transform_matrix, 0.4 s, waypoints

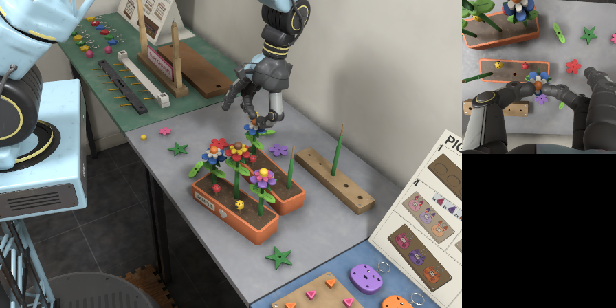R 582 146 156, -22 -7 -97, -30 96 0, 10, tips 0 -19 158, 30 94 176, 0 14 160, -30 94 176. Camera 276 -736 794, 21 75 -63, 97 -25 2
matrix: -0.930 -0.296 -0.220 0.582 -0.288 0.955 -0.068 0.146 0.231 0.000 -0.973 0.156; gripper: 0.010; thumb: 0.000 -0.019 0.158; index: 0.030 0.094 0.176; middle: 0.000 0.014 0.160; ring: -0.030 0.094 0.176

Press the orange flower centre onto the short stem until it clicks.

matrix: -0.929 -0.296 -0.220 0.582 -0.288 0.955 -0.068 0.146 0.231 0.000 -0.973 0.154; gripper: 0.011; thumb: 0.000 -0.020 0.158; middle: 0.000 0.015 0.160; ring: -0.030 0.095 0.176
